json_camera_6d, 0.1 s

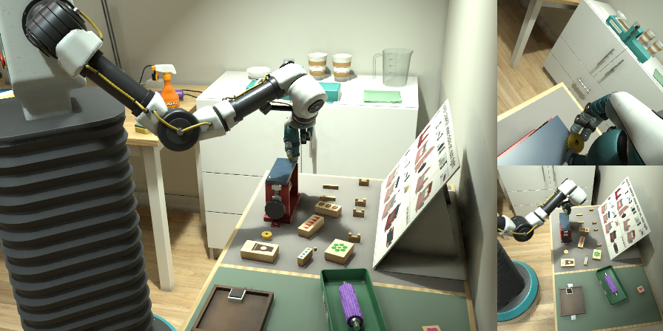R 120 -28 1473, 4 91 41, -12 -41 91, 18, tips 15 31 124, 24 64 125, 6 64 124, -9 40 63, -21 39 57. Base. Camera 728, -4 -91 -42
{"arm": {"position": [0.120, -0.028, 1.473], "rotation": [-0.993, 0.083, -0.089, -0.116, -0.407, 0.906], "gripper": 0.018, "thumb": [0.015, 0.031, 0.124], "index": [0.024, 0.064, 0.125], "middle": [0.006, 0.064, 0.124], "ring": [-0.009, 0.040, 0.063], "little": [-0.021, 0.039, 0.057]}, "base": [0.000, 0.000, 0.000]}

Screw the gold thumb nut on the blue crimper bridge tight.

{"arm": {"position": [0.120, -0.028, 1.473], "rotation": [-0.927, -0.118, 0.355, 0.372, -0.403, 0.836], "gripper": 0.003, "thumb": [0.017, 0.049, 0.119], "index": [0.022, 0.055, 0.123], "middle": [0.005, 0.057, 0.122], "ring": [-0.010, 0.040, 0.061], "little": [-0.020, 0.039, 0.055]}, "base": [0.000, 0.000, 0.000]}
